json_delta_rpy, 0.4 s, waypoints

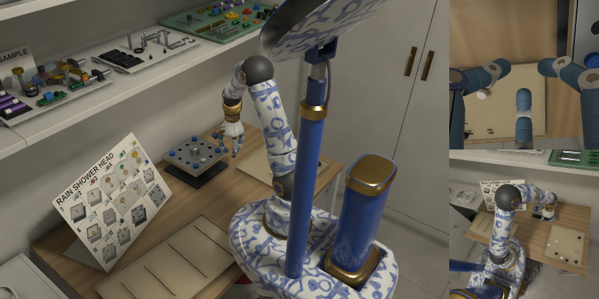R 447 -191 146, 0 0 -100, 80 -61 0, 32, tips 0 -24 147, 21 12 147, -21 12 146. Base. Camera -408 829 1118, 53 -61 -59, -76 -65 -2

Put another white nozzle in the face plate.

{"arm": {"position": {"x": -115.9, "y": -90.1, "z": -29.1}, "rotation": {"roll": -0.1, "pitch": 0.4, "yaw": -11.7}, "thumb": {"thumb_x": 0.0, "thumb_y": 0.2, "thumb_z": 0.0}, "index": {"index_x": -0.3, "index_y": -0.2, "index_z": 0.2}, "middle": {"middle_x": 0.2, "middle_y": 0.1, "middle_z": 0.1}}}
